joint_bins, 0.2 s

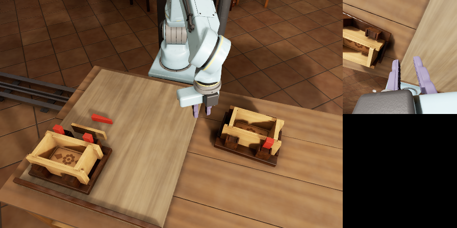R joints -14 25 11 89 -22 73 -24, 549 210 169, 6 9 -99, 48 -87 -5, 25. Torso joints 327. Camera 987 227 689, -60 -16 -78, -26 97 0

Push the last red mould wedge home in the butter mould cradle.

134 131 115 124 123 154 144 88 128
